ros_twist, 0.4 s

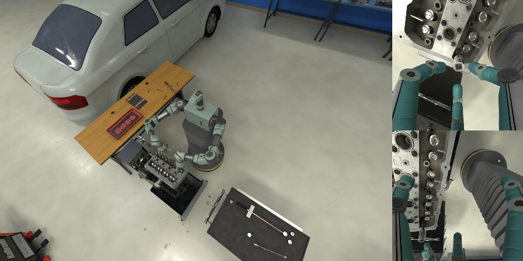R 460 -152 1025, -13 9 -99, -95 27 15, 142, tips 0 -82 147, 71 41 147, -71 41 146. L 526 78 1002, 18 -1 -98, -59 -80 -10, 43, tips 0 30 146, 26 -15 147, -25 -15 146. Base. Camera 759 556 2515, -37 -33 -87, -55 83 -9

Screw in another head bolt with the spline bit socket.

right_twist: {linear: {x: 0.000, y: 0.000, z: 0.000}, angular: {x: 0.00, y: 0.00, z: 0.00}}
right_gripper: {position: 0.142}
right_thumb: {thumb_x: 0.000, thumb_y: 0.000, thumb_z: 0.000}
right_index: {index_x: 0.000, index_y: 0.000, index_z: 0.000}
right_middle: {middle_x: 0.000, middle_y: 0.000, middle_z: 0.000}
left_twist: {linear: {x: 0.005, y: -0.002, z: -0.050}, angular: {x: 0.00, y: 0.00, z: 0.00}}
left_gripper: {position: 0.043}
left_thumb: {thumb_x: 0.000, thumb_y: 0.000, thumb_z: 0.000}
left_index: {index_x: 0.000, index_y: 0.000, index_z: 0.000}
left_middle: {middle_x: 0.000, middle_y: 0.000, middle_z: 0.000}
cmd_vel: {linear: {x: 0.000, y: 0.000}, angular: {z: 0.000}}
